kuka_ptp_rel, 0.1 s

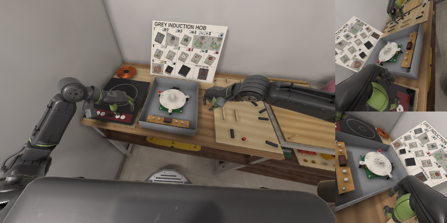R joints 89 63 -97 125 62 -54 41, 439 -177 121, 1 -1 -100, 86 51 0, 14, tips 15 27 124, 15 67 125, 7 43 74, -10 40 66, -22 39 59. L joints 18 48 -8 124 71 -85 -16, 399 223 108, 3 -1 -100, -59 81 -3, 37, tips 15 -21 124, 23 -73 125, 7 -72 125, -10 -40 66, -22 -39 60. Torso joints 444. Base. Head 3 55. Camera 95 3 552, 57 3 -82, 5 -100 0

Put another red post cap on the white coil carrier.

R: PTP_REL {A1 0.02, A2 4.63, A3 0.02, A4 1.37, A5 2.57, A6 0.80, A7 -4.69}
R: GRIP(13.1)
